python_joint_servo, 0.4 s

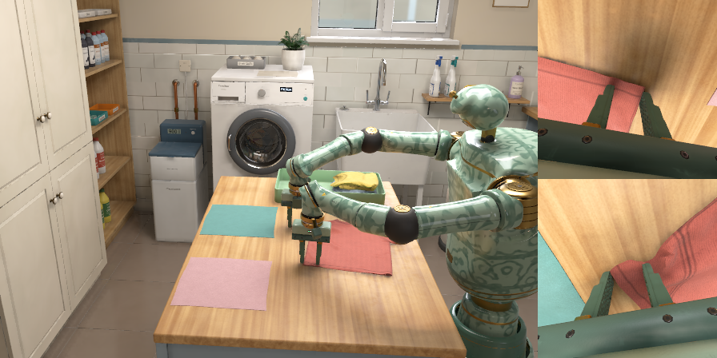R joints 106 9 -113 49 136 -91 -21, 647 -116 15, 0 0 -100, -100 9 0, 40. L joints 96 20 -89 69 119 -105 -14, 606 121 16, 0 -1 -100, 100 -10 0, 36. Torso joints 250. Base. Camera 654 1440 778, 6 -93 -36, -100 -7 1
right.servo_j([1.851, 0.155, -1.974, 0.849, 2.367, -1.591, -0.369])
right.gripper.move(0.040)
left.servo_j([1.674, 0.347, -1.547, 1.196, 2.072, -1.834, -0.242])
left.gripper.move(0.036)
torso.move(0.250)
base.move(0.000, 0.000, 0.000)

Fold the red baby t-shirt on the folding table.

right.servo_j([1.845, 0.153, -1.974, 0.847, 2.363, -1.587, -0.371])
right.gripper.move(0.027)
left.servo_j([1.674, 0.346, -1.547, 1.193, 2.072, -1.835, -0.244])
